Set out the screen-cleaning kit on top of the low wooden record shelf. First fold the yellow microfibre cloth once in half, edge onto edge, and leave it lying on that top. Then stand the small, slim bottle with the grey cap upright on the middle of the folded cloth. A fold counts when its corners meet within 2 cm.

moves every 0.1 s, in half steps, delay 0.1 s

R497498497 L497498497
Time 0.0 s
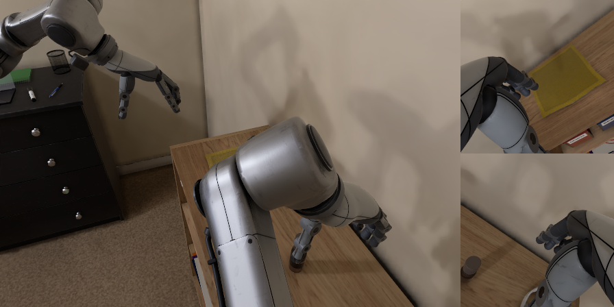C539 R538602321500600500594500534104t509490633i525612635m507613635r489613631e509587230 L452593403500600500406500466104t509510633i525388635m506387635r489387631e354568431

R494510522t501503501i500497501m500496500r500496500 L518514510t501496501i500504501m500504500r500504500
R487528565t501507501i500493501m500493500r500493500 L550538532t501493501i500507501m500507500r500507500
R482542600500502500500t502510500i500490500m500490500r500490500 L575556550500502500500t502490500i500510500m500510500r500510500
R481546610t502511500i500490499m500489500r500490500 L585562554t502490500i500510500m500511500r500510500
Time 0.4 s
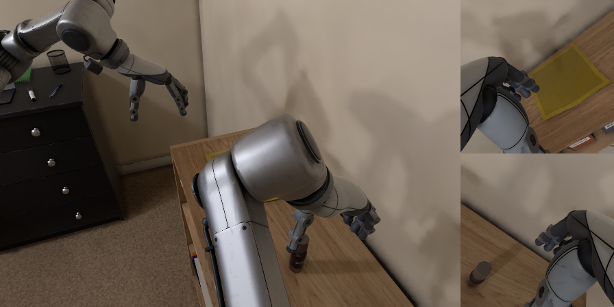C539 R536607332499600499594501534092t510497634i525604636m506606635r489606631e508589240 L461600409499600499406499467092t510503634i525396636m506394635r489394631e362576434

R479544606501502499500t502509500i500491499m500489500r500489500 L584560553501502499500t502490500i500510500m500511500r500511500
R477542600t501509500i500491500m500489500r500489500 L581556547t502490500i500510500m500511500r500511500
R477544600501502499500t502510500i500490500m500489500r500489500e470510596 L581556547503502497500t502490500i500510500m500511500r500511500
R479544603501502499500t502510500i500490500m500489500r500489500e464504598 L581558550t502490500i500510500m500511500r500511500
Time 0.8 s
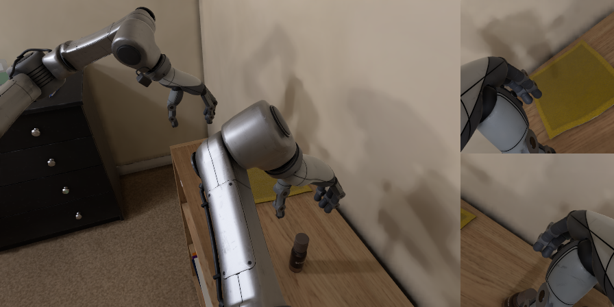C539 R532617354499600499595501532067t512509634i525592635m506592635r489592631e503591260 L479613420499600499405499468065t512490634i525409636m506409635r489408631e376588435

R479544606t502510500i500489500m500489500r500489500e457504599 L584560553t502490500i500510500m500511500r500511500
R478546604503502497500t502510500i500495500m500495500r500495500e450508598 L582562551501502499500t502491500i500506500m500505500r500505500
R479554597t500503500i500495500m500495500r500495500 L580566548t500498500i500505500m500505500r500505500
R482564589t500502500i500496500m500497500 L574574545t500498500i500504500
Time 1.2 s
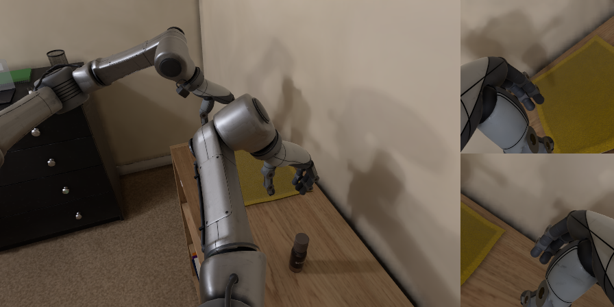C539 R529627376499600499595501531046t514520634i525583635m506582635r489582631e493592280 L496626431499600499405498470046t514480634i525418636m506418635r489417631e389598433

R484570576i500499500m500499500 L563576540t500498500m500501500
R486574563t501511498i500495499m500497499e442514569 L552578534t501485498i499509498m500504499
R488568548t500501500i500499500m500499500e451502558 L542570526t500499500i500500499m500501500
R492554535t500503500i500498500e454498550 L532558519t500502500i500498500e530522488
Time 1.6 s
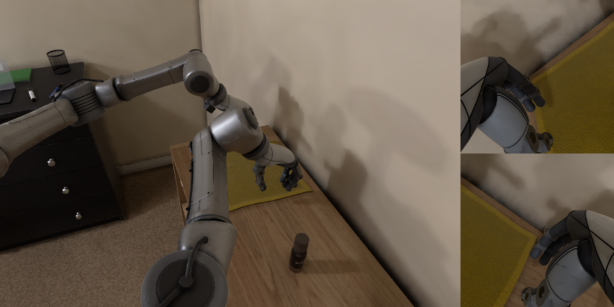C539 R526642391500600499595501531037t515526633i525578635m506579635r489580631e482595294 L508642439499600499405499470032t515472633i524425635m506422635r489420631e399606429

R494534520t499497501i500501501e465500536 L521536510t499506501e520504495
R497514506 L507514504e509500497
Le504500499
hold
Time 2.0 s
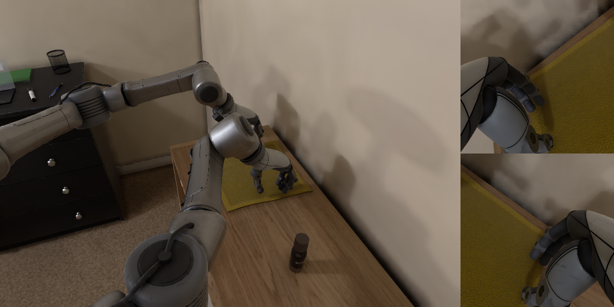C539 R526647394500600500595500531040t514523634i525579636m506579635r489580631e479595297 L510647440499600500405499469041t514478634i525421635m506421635r489420631e401606429

hold
R497498497500502500500
hold
L497494497
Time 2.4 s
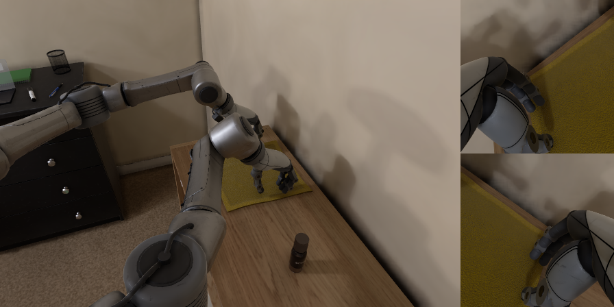C539 R526647394500600500595500530040t514523634i525579636m506579635r489580631e478595298 L510647440500600500405500469041t514478634i525421635m506421635r489420631e400606429

hold
hold
hold
R497500494 L499500496
R497508494 L500508497
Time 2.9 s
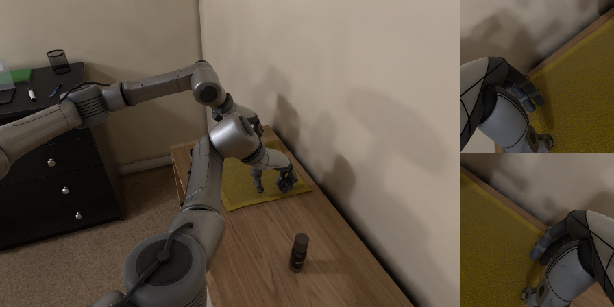C539 R526647394500600500595500530040t514523634i525579636m506579635r489580631e479595298 L510647440500600500405500469041t514478634i525421635m506421635r489420631e400606429

R497516494500498500500 L500516497500502497500
R496520496 L500520497
R496518496 L499516499
R497514494 L499510499
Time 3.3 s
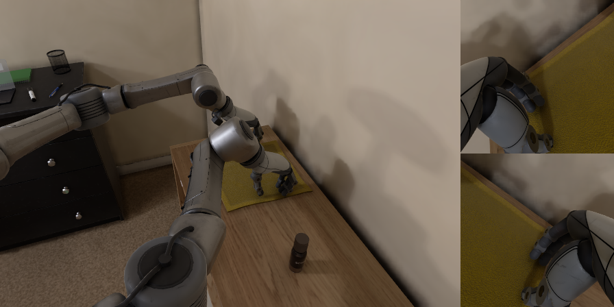C539 R525650394500600500595500531040t514523634i525579636m506579635r489580631e478597298 L511650440501600500405501470041t514478634i525421635m506421635r489420631e400608429

R499508496 L497504497
R499506496 L499502496
hold
Rm500501500 L500502497
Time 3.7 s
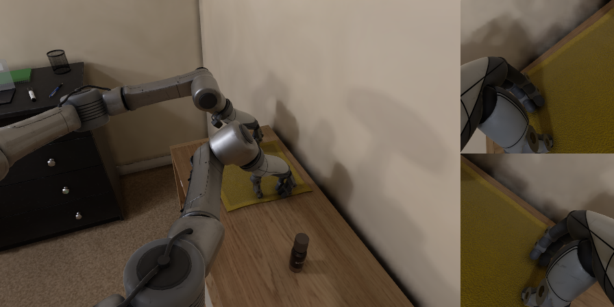C539 R525652394500600500595500531040t514523634i525579636m506579635r489580631e478598298 L510651440501600500405501470041t514478634i524421635m506421635r489420631e400608429

Rt500499500 L500504497
Ri500500499 Li501500500m500499500
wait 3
Rt500501500m500499500r500498500 Lt500497500i500502500m500501501r500502500
Rt501504500i500497500m500496500r500495500 L499504499t501495500i500505500m500504500r500505500
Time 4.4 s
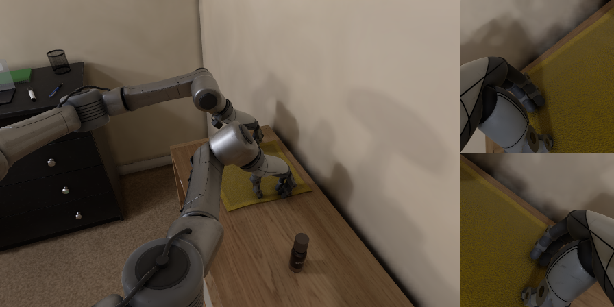C539 R525652394500600500595500531040t514523634i525579635m506579635r489580631e478598298 L511652440501600500405501470041t514478634i525421635m506421635r489420631e400608429

Rr500495500 Lr500505500
Rt501504500m500496500r500495500 Lt501495500i500505500m500505500r500505500
R499506496t501504500i500497500m500496500r500495500 Lt501495500i500505500m500504500r500505500
Rt501504500i500497501m500496501r500495500 Li500505500m500504500r500505500
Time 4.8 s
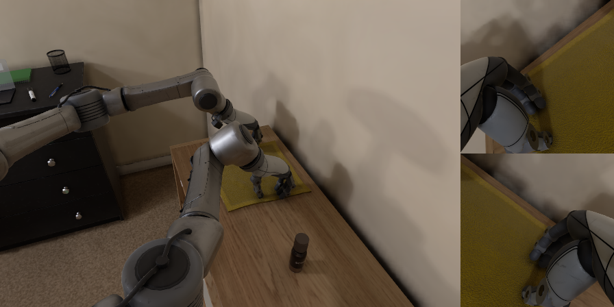C539 R525652394500600500595500531035t514525634i525576635m506574635r489573631e478598298 L511652440501600500405501470031t515473634i525427636m506427635r489427631e400608429

R499504496t501505500m500496501r500495500 L500506497t501495500i500505500m500504500r500505500
Rt501505500i500496500m500496500r500495500 L500506497t501495500i500506500m500504501r500505500
R499506496t501505500i500494500m500495500r500495500 Lt501495500i500506500m500504501r500505500
Rt501505500m500495500r500495500 Lt501495500i500506500m500505500r500505500
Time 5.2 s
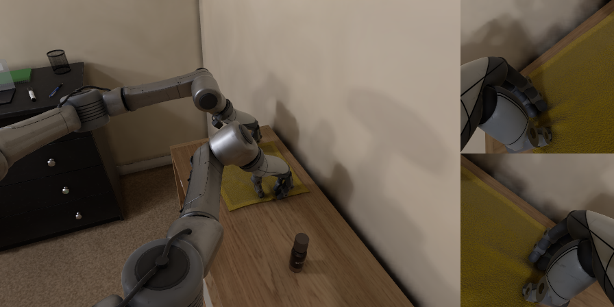C539 R525652394500600500595500531026t515528634i525572635m506570635r489567631e478598298 L511652440501600500405501470021t515469635i525433636m506431636r489433631e400608428

Rt501505500i500495500m500495500r500495500 Lt501494500i500506500m500505500r500505500
Rt501505500i500494500m500495500r500495500 Lt501494500i500507500m500505500r500505500
Rt501505500i500494500m500495500r500495500 Lt501494500i500507500m500505500r500505500
Rt501506500i500495500m500495500r500495500 Lt501493499i500508499m500505500r500505500
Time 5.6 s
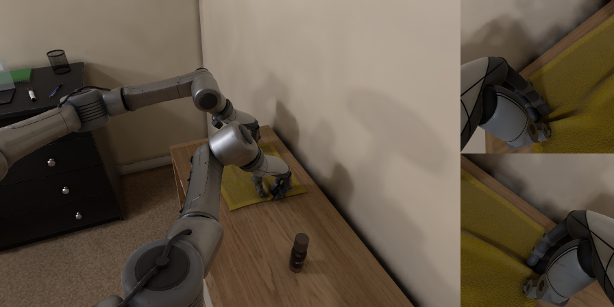C539 R525652394500600500595500531016t516532635i525565636m506564635r489560632e478598298 L511651440501600500405501470010t516464635i525439636m507437635r489439632e400608428

Rt501506500i500494500m500495500r500495500 L499506499t501493499i499508499m500505500r500505500
Rt501507500i500494500m500495500r500494500 Lt501492500i499507499m500505500r500505500
Rt501507500i500494500m500495500r500494500 Lt501497499i500506498m500506499r500506500
Rt501508500i500494500m500495500 L499506499i500504499m500506500
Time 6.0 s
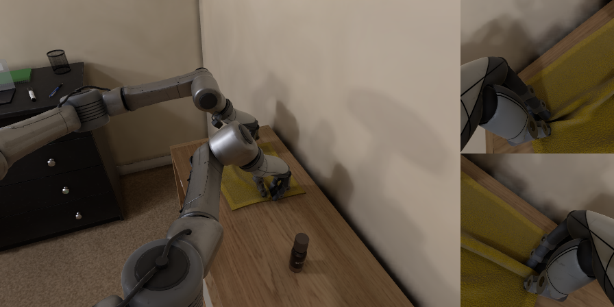C539 R525652394500600500595500531005t516537635i525559636m507558636r489554632e478598298 L511651440501600500405501470003t516463636i525446636m507442636r489446632e400608428

R500506497t501503499i500493499m500494500 Li500501499m500507499
Ri500493498m500494499 Lt501494499i499500500m500502499
Rt502516496i499493498m500496498 Lt502479494i497507497m499504497
Rt504530490i496488495m499493496 Lt504466487i496515493m499507495
